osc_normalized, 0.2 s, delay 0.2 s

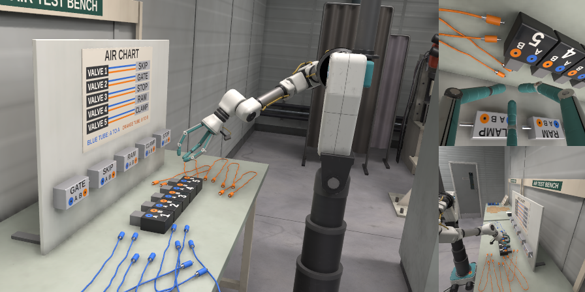R 552 -284 130, 57 30 -77, -2 94 35, 25, tips 0 -19 200, 16 10 200, -16 10 200. Base. Camera 80 1217 607, 21 -94 -26, -97 -24 7

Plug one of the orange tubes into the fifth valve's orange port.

[-0.027, 0.049, -0.053, -0.086, 0.060, 0.074, 0.71, 0.000, 0.000, 0.000, 0.000, 0.000, 0.000, 0.000, 0.000, 0.000, 0.000, 0.000, 0.000]
